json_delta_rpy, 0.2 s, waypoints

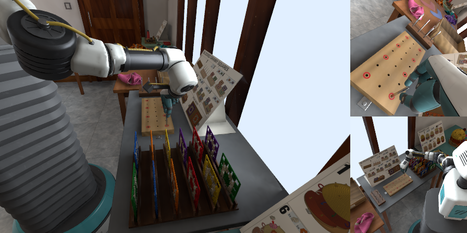R 365 -494 85, 4 5 -100, 57 82 7, 5, tips 15 32 124, 16 62 125, 6 43 70, -10 40 62, -22 40 56. Base. Camera -79 -847 445, 68 48 -56, 59 -81 3

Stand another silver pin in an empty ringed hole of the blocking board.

{"arm": {"position": {"x": 0.1, "y": 0.0, "z": 0.0}, "grip": 0.07, "thumb": {"thumb_x": 0.0, "thumb_y": -1.1, "thumb_z": 0.2}, "index": {"index_x": 0.1, "index_y": 0.5, "index_z": -0.2}, "middle": {"middle_x": -0.1, "middle_y": 0.5, "middle_z": 1.9}, "ring": {"ring_x": 0.0, "ring_y": -0.9, "ring_z": 1.8}, "little": {"little_x": 0.0, "little_y": 0.0, "little_z": 2.3}}}
